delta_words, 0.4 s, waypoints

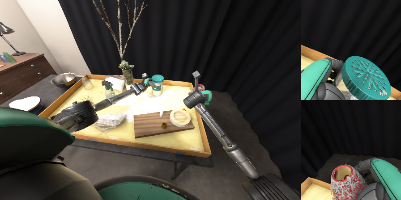R 276 387 451, -1 62 79, 100 0 1, 68, tips 15 6 124, 21 87 125, 4 91 125, -13 88 122, -28 84 109. L 54 462 655, 87 42 27, 29 1 -96, 82, tips 15 2 124, 21 -94 125, 4 -95 125, -13 -95 122, -28 -90 109. Base. Head 20 44. Camera 592, 0 70 72, 100 0 0

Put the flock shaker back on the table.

R down 1 tipaway 0 close 15t501524498i499487500m501491499r500496500 L right 1 down 29 tipaway 0 close 15t503460497i499523500m501512500r501505500l500500500 B500500500
